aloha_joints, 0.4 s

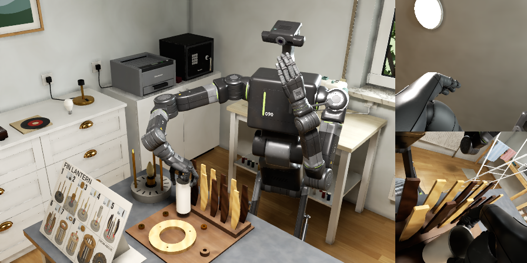R joints 76 51 -76 74 -62 88 93, 469 -276 1010, 0 0 -100, -32 95 0, 51, tips 15 13 124, 24 79 125, 6 80 125, -10 43 56, -22 41 51. L joints 29 -1 -18 136 -60 24 -168, 222 38 1453, -58 -62 53, -65 -4 -76, 96, tips 15 12 123, 21 -106 124, 4 -106 125, -13 -107 122, -28 -104 102. Torso joints 381. Base. Camera 1668 295 1885, -83 -35 -44, -39 92 0
[0.498, -0.026, -0.313, 2.370, -1.041, 0.428, -2.937, 1.00, 0.015, 0.012, 0.123, 0.021, -0.106, 0.124, 0.004, -0.106, 0.125, -0.013, -0.107, 0.122, -0.028, -0.104, 0.102, 1.320, 0.882, -1.333, 1.285, -1.090, 1.532, 1.615, 0.53, 0.015, 0.013, 0.124, 0.024, 0.079, 0.125, 0.006, 0.080, 0.125, -0.010, 0.043, 0.056, -0.022, 0.041, 0.051, 0.381, 0.000, 0.000, 0.000]

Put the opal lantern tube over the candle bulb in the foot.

[0.499, -0.025, -0.315, 2.371, -1.042, 0.426, -2.937, 1.00, 0.015, 0.012, 0.123, 0.021, -0.106, 0.124, 0.004, -0.106, 0.125, -0.013, -0.107, 0.122, -0.028, -0.104, 0.102, 1.433, 0.968, -1.288, 1.293, -1.067, 1.563, 1.818, 0.38, 0.016, 0.028, 0.122, 0.023, 0.071, 0.125, 0.006, 0.072, 0.123, -0.010, 0.042, 0.056, -0.021, 0.041, 0.052, 0.381, 0.000, 0.000, 0.000]
